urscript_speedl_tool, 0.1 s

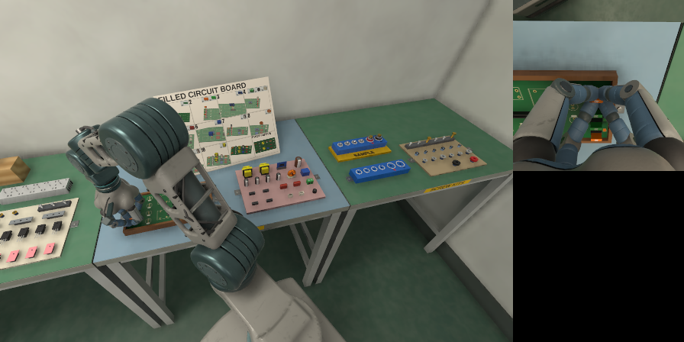R -384 640 424, -1 100 1, -86 -1 51, 6, tips 0 -12 155, 10 0 156, 0 13 156, -13 0 156. Base. Head -37 45. Camera 1436, 0 71 70, 100 0 0

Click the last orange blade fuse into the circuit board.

speedl(in_tool([0.005, 0.009, -0.020, 0.00, 0.00, 0.00]), a=5)
rq_move(255)
set_thumb([0.000, 0.000, 0.000])
set_index([0.000, 0.000, 0.000])
set_middle([0.000, 0.000, 0.000])
set_ring([0.000, 0.000, 0.000])
set_base([0.000, 0.000, 0.00])
set_head([0.00, 0.00])
